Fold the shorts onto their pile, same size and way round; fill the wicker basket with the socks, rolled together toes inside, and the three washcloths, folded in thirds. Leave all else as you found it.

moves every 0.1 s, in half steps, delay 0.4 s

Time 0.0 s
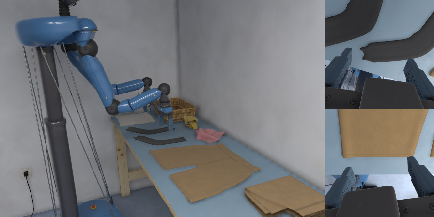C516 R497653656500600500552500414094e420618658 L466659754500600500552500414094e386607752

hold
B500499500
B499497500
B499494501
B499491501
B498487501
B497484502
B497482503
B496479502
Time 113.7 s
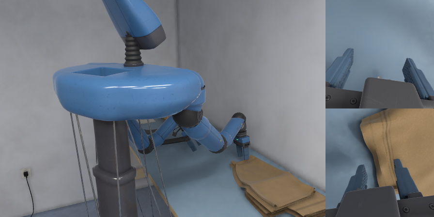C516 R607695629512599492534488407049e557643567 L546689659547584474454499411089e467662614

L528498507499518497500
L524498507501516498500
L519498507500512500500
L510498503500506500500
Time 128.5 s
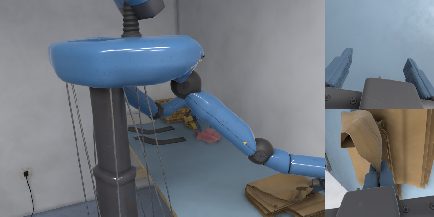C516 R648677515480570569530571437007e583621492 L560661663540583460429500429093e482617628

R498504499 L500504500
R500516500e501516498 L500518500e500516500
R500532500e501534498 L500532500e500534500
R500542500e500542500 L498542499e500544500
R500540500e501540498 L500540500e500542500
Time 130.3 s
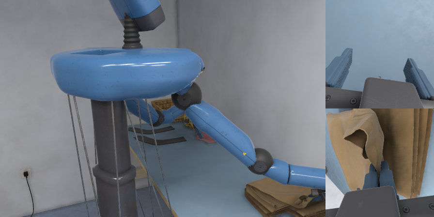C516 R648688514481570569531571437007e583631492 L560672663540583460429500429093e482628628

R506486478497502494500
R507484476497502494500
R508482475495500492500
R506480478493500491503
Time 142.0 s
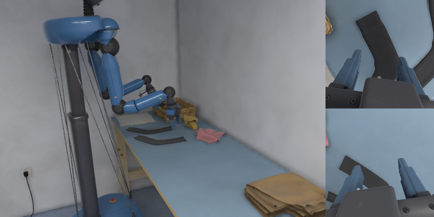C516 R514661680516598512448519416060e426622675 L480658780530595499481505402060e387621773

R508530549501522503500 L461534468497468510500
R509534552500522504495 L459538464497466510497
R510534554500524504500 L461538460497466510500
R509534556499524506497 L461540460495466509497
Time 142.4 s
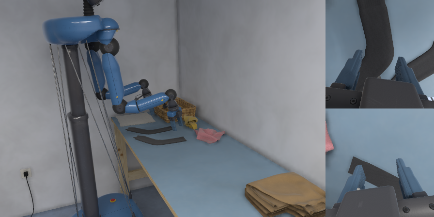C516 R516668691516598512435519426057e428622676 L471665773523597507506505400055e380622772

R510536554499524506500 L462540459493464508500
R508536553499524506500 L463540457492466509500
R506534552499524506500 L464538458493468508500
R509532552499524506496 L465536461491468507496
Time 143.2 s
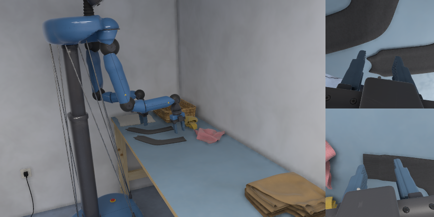C516 R520683714511599504412511454045e438620682 L454682756506600507554503416045e373622771

R504516528501512503500 L482520475496482502500
R503512523501510503500 L485516482496486502500
R500508512 L492508490
hold
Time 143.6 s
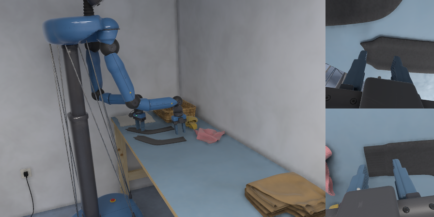C516 R521689724506600501406506467042e446618688 L448689749501600503570501428042e372622772

R500498500
hold
R500500500 L500500500
R498506499 L500506500
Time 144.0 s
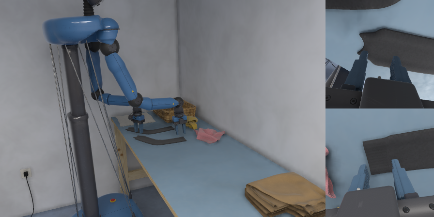C516 R522692728505600501404505473042e450616691 L446692745500600500576500435042e371622772

R498514499499500502500 L499512502
R498520499 L496518502
R498522499501502503500 L496522502
R497524498500502504500 L496524502
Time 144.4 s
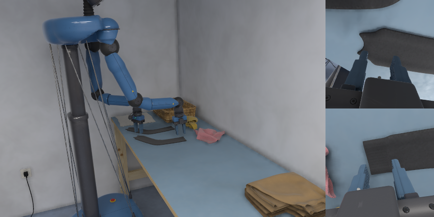C516 R522692728505600501404505473042e450616691 L446692745500600500576500434042e371622772

R498524496 L496524502
R497522498499500502500 L496522502
R497520498499500502500 L496522502
R498516499499500502500 L496518502498498499500
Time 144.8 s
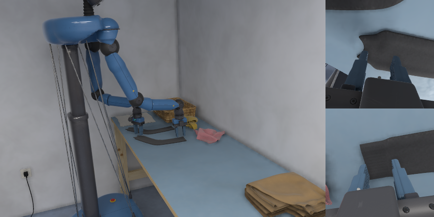C516 R521697727503600501404503474042e451615691 L445697746500600500575500434042e371622772

R498514499 L499512502
L499506502500500500500
R500502500
hold
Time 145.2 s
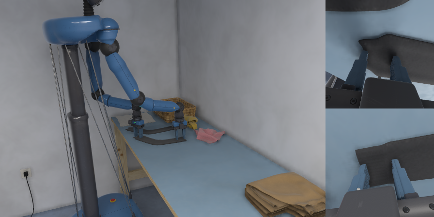C516 R521702727501600500404501474042e453614692 L444702746500600500576500434042e371622772

hold
R498502499501500503494 L500502500500500500495
R497502498501500503490 L501502498500500500490
R494502499500500500500 L504502498
R492502498500500500490 L505502496502500501490
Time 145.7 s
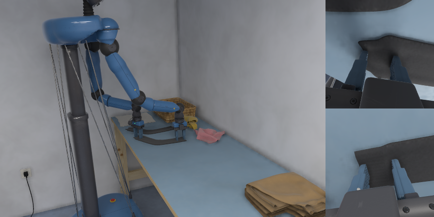C516 R521703727501600500404501474042e455614693 L444703747500600500576500435042e371622772

R490502497 L506502494502500501490
R490502497500500500490 L506502494500500500490
R490502497500500500490 L505502496500500500495
R490502497500500500490 L506502494500500500490
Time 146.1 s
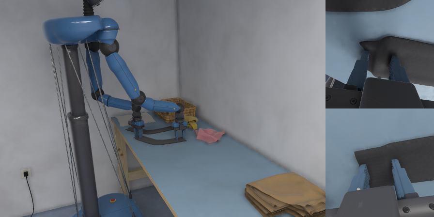C516 R520703727500600500404500474042e454614693 L445703746501600500576499435032e372622772

R492502498 L506502494
R492502498499500502490 L505502496499500502494
R492500498499500502490 L506500494499500502494
R492498498500500500493 L505498496
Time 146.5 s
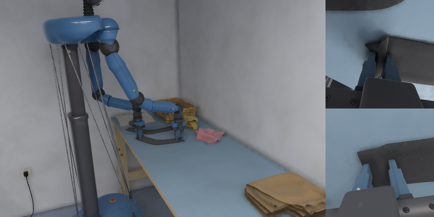C516 R518703726500600501404501474032e452615692 L446703745501600500576500435017e373622771

R496498500500500500494
R498500499 L501498498
hold
hold
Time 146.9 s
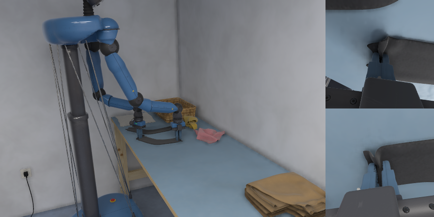C516 R517702726500600500404500474012e451616691 L447703744500600500576500435004e375622771

hold
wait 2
R498484503501500498500 L499486502
R497468505 L499468506
R497456510500498496500 L497458510
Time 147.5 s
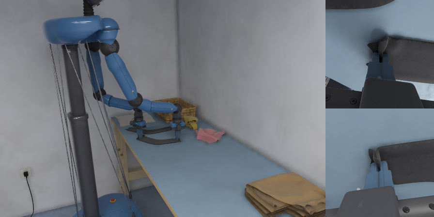C516 R516702726500600500404500474005e450616691 L447702744500600500576500435004e375622771

R496452511500498496500 L496454511
R493454512500500496500 L495454513503500499500
R494458515500500496500 L494458515
R491464520 L490464517
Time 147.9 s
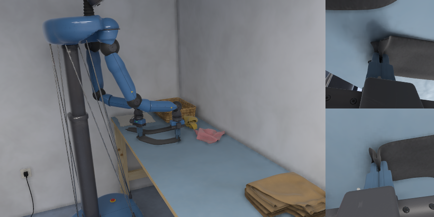C516 R516698726501600501404501474005e448617690 L447698745500600499576500435004e374622771

R488468528501498498500 L487468522
R482470538502496497500 L481470528500498500500
R478472550501496498500 L475472534500496500500
R473472558501494498500 L468474539500494500500
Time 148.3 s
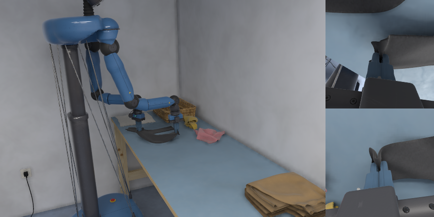C516 R515688730505600501404505473005e444618689 L446688748501600500576500435004e371622772

R470472563501494498500 L466474542500494500500
R469476565501494498500 L465476544502494501500
R470478566501494498500 L465478544502494501500
R471482564501494498500 L467482543500492500500
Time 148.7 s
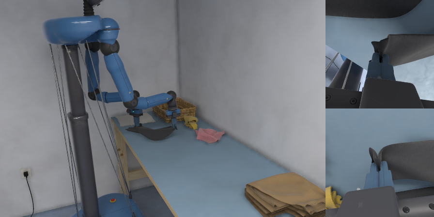C516 R511682739506600502405507470005e442618690 L441682754501600500577500436004e365622774

R473486561501494498500 L470486543500494500500
R476488556501494498500 L474490540502494501500
R480494546501494498500 L479494536502494501500
R484500539501494498500 L484502535500496500500
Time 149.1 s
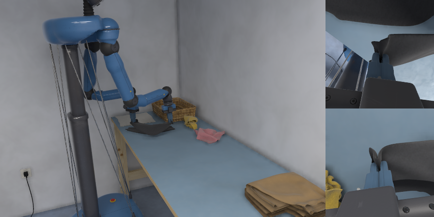C516 R504677753508600503406509466005e442618695 L434676764501600500580500440004e355621774

R488508532501496498500 L489508531500496500500
R492518530502496497500 L490518529502496501500
R493524528504496498500 L491524527502496501500
R494528526504496498500 L494528526500496500500
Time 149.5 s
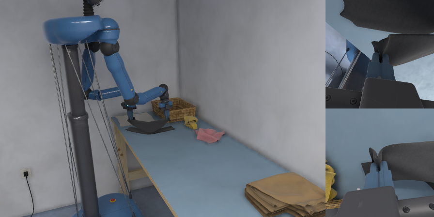C516 R499675765510599503408510462005e442616701 L428675773500600500583500444004e349619772

R495530525502496497500 L494532526500496500500
R493532524 L496532526
R496532523502498497500 L497532524500498500500
R498532522 L498532522
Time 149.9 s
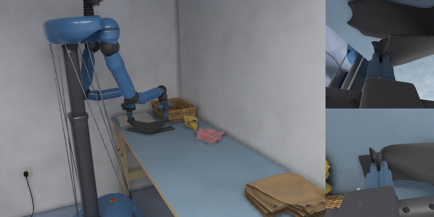C516 R497679771511599505409512459005e442615704 L427679779500600500584500446004e347619769

R498534522502500497500 L498532522
R500534523503500495500 L500534523
R501536522 L502538524
R503536523502500497500 L503536523
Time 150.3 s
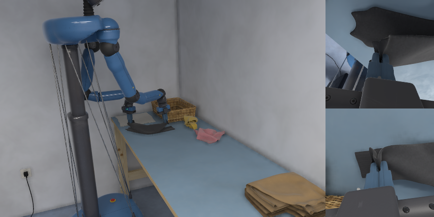C516 R496686776513599506411515458005e443613708 L426686785500600500585500448004e348619766

R504534521502500497500 L505532519
R504528516 L504528516
R505520512501500498500 L502520513
R501510505501500498500 L500510507
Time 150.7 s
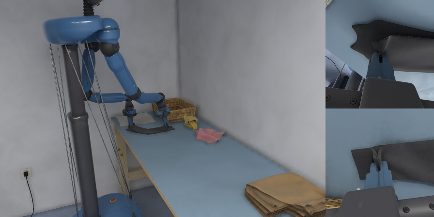C516 R496694781516598507411518458005e445610713 L426694790500600500585500448004e351620765

R499502502
hold
hold
R500506500501500498500 L501506498
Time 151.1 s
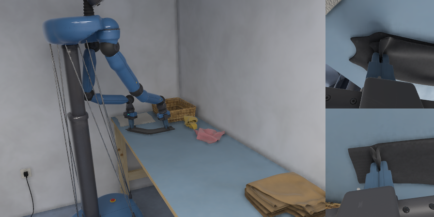C516 R497700785518598508411519458005e449605720 L427700793500600500585500448004e355620765

R500510500502500497500 L500514500500500500503
R502506501502500497500
R504502500502500497508 L497504501500500500509
R506500501 L496502502
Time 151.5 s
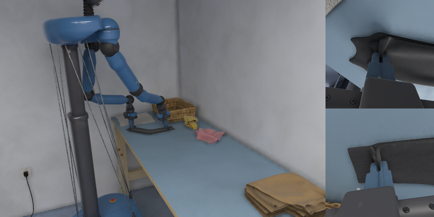C516 R497700785518598509411520458005e449605720 L427700793500600500585500448004e355620765

R508500502501500498520 L494502503500500500512
R511500504 L491500504
R511502504498500499518 L491500507500500500511
R510502503 L491502507
